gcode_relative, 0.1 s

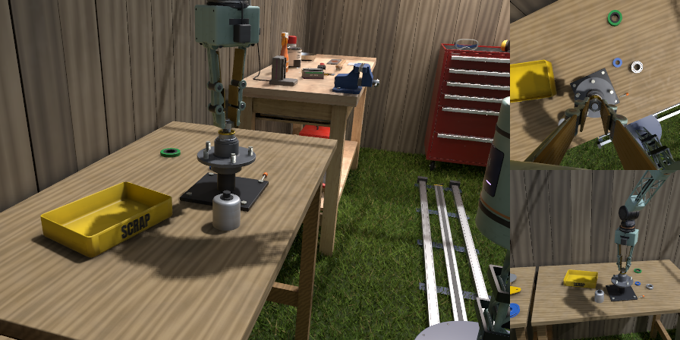R 769 258 193, 0 0 -100, -54 -84 0, 29. Base. Camera 423 1234 460, 25 -90 -36, -96 -28 3

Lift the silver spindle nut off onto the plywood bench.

G91 G1 X0.0 Y0.0 Z0.0 A0.0 B0.0 C8.7 S1.1
